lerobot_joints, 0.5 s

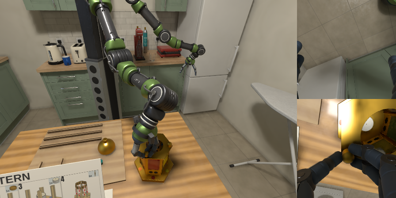R joints 40 33 59 -39 -90 -93, 490 -646 1021, 2 1 -100, 62 79 2, 7, tips 0 -13 145, 12 11 146, -12 12 145. L joints 18 37 41 -13 -116 -19, 567 399 953, 0 0 -100, -100 0 0, 126, tips 0 75 145, 12 -74 147, -12 -74 147. Torso joints 821. Base. Camera 601 -964 1484, -26 80 -54, 95 31 1
{"right_j1.pos": 39.8, "right_j2.pos": 33.4, "right_j3.pos": 58.9, "right_j4.pos": -38.7, "right_j5.pos": -90.4, "right_j6.pos": -92.6, "right_grip.pos": 6, "right_thumb_x.pos": 0.0, "right_thumb_y.pos": -12.9, "right_thumb_z.pos": 144.7, "right_index_x.pos": 11.5, "right_index_y.pos": 11.3, "right_index_z.pos": 145.7, "right_middle_x.pos": -11.5, "right_middle_y.pos": 11.7, "right_middle_z.pos": 145.4, "left_j1.pos": 17.8, "left_j2.pos": 37.2, "left_j3.pos": 40.5, "left_j4.pos": -12.7, "left_j5.pos": -115.7, "left_j6.pos": -19.4, "left_grip.pos": 100, "left_thumb_x.pos": 0.0, "left_thumb_y.pos": 75.2, "left_thumb_z.pos": 145.4, "left_index_x.pos": 11.5, "left_index_y.pos": -74.1, "left_index_z.pos": 146.5, "left_middle_x.pos": -11.5, "left_middle_y.pos": -74.1, "left_middle_z.pos": 146.5, "t1.pos": 820.9, "forward.pos": 0.0, "left.pos": 0.0, "turn_left.pos": 0.0}

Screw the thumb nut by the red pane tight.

{"right_j1.pos": 41.7, "right_j2.pos": 48.8, "right_j3.pos": 31.0, "right_j4.pos": -26.7, "right_j5.pos": -109.5, "right_j6.pos": -44.1, "right_grip.pos": 6, "right_thumb_x.pos": 0.0, "right_thumb_y.pos": -13.7, "right_thumb_z.pos": 144.3, "right_index_x.pos": 11.5, "right_index_y.pos": 12.7, "right_index_z.pos": 145.5, "right_middle_x.pos": -11.5, "right_middle_y.pos": 12.8, "right_middle_z.pos": 145.3, "left_j1.pos": 17.8, "left_j2.pos": 37.4, "left_j3.pos": 40.2, "left_j4.pos": -12.6, "left_j5.pos": -115.6, "left_j6.pos": -19.4, "left_grip.pos": 100, "left_thumb_x.pos": 0.0, "left_thumb_y.pos": 75.2, "left_thumb_z.pos": 145.4, "left_index_x.pos": 11.5, "left_index_y.pos": -74.1, "left_index_z.pos": 146.5, "left_middle_x.pos": -11.5, "left_middle_y.pos": -74.1, "left_middle_z.pos": 146.5, "t1.pos": 820.9, "forward.pos": 0.1, "left.pos": 0.1, "turn_left.pos": 0.0}
